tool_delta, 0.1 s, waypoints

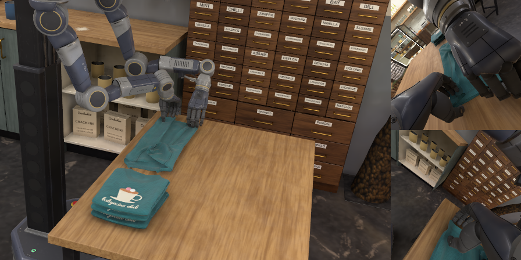R -53 824 1775, 0 100 1, 26 -1 96, 34, tips 15 22 124, 21 71 126, 4 72 125, -13 72 122, -28 74 109. L 62 823 1739, 0 100 -2, 25 2 97, 34, tips 15 -23 124, 21 -71 125, 4 -71 125, -13 -72 122, -28 -74 109. Base. Camera 1642, 4 44 90, 100 -9 0

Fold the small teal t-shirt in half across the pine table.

R500498506500500500501t500500500i500500500m500501500r500501500l500501500 L500500501500500499501t500501500i500499500r500500500l500499500 B500500500
